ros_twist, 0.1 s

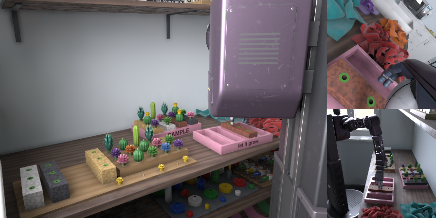R -31 -606 859, -2 1 -100, -80 -60 1, 57, tips 13 4 105, 20 73 106, 6 73 105, -9 35 50, -18 34 45. Base. Camera 142 566 1227, 13 -96 -26, -99 -13 -2

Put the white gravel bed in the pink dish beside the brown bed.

twist: {linear: {x: 0.123, y: 0.059, z: 0.144}, angular: {x: -0.01, y: 0.00, z: 0.56}}
gripper: {position: 0.056}
thumb: {thumb_x: -0.009, thumb_y: 0.012, thumb_z: 0.000}
index: {index_x: 0.000, index_y: 0.000, index_z: 0.000}
middle: {middle_x: 0.000, middle_y: 0.000, middle_z: 0.000}
ring: {ring_x: 0.000, ring_y: 0.000, ring_z: 0.000}
little: {little_x: -0.009, little_y: 0.003, little_z: 0.023}
cmd_vel: {linear: {x: 0.000, y: 0.000}, angular: {z: 0.00}}
